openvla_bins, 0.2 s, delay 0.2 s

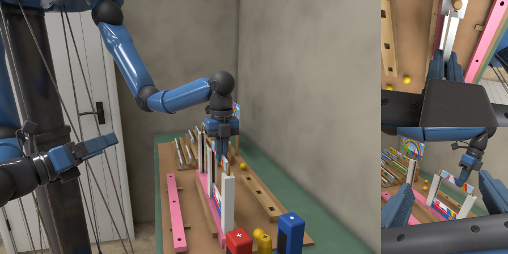R -211 43 590, 68 -30 67, 60 -29 -74, 94. L 97 91 758, 4 96 29, -99 8 -12, 8. Base. Camera 581, -3 -96 -29

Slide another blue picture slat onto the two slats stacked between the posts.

128 128 128 128 128 128 255 128 128 128 128 128 128 0 128 128 128
